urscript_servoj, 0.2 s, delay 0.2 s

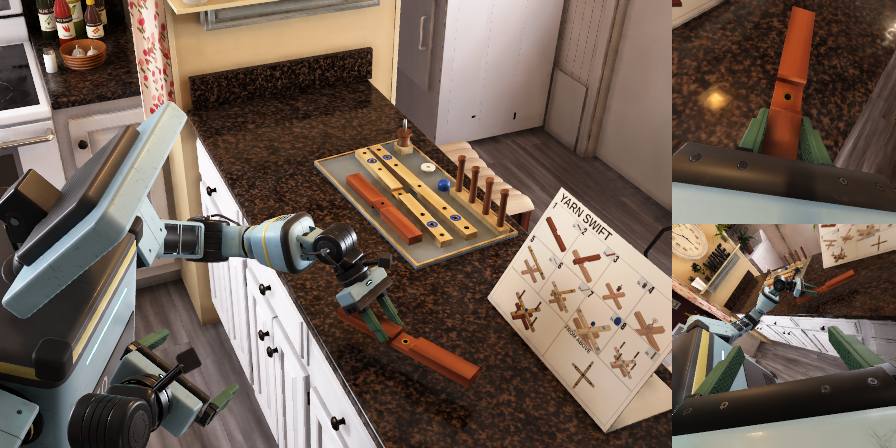R joints 73 50 -17 138 -69 71 34, 282 -115 410, 18 90 -40, 86 -35 -39, 110. L joints 30 51 -13 103 -115 65 -13, 526 361 71, 59 -35 -73, -52 -86 0, 40. Torso joints 511. Base. Camera 566 -879 1209, -10 81 -58, 99 13 1
servoj([1.2671, 0.8752, -0.2887, 2.4034, -1.2048, 1.2382, 0.5848]) # right
rq_move(0) # right
servoj([0.5257, 0.8987, -0.2329, 1.7919, -2.0012, 1.1368, -0.2214]) # left
rq_move(163) # left
set_torso([0.511])
set_base([0.000, 0.000, 0.0000])

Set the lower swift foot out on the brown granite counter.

servoj([0.3902, 0.9226, -0.1297, 1.8874, -2.2301, 1.1280, 0.1133]) # left
rq_move(186) # left
set_base([0.000, 0.000, -0.0001])
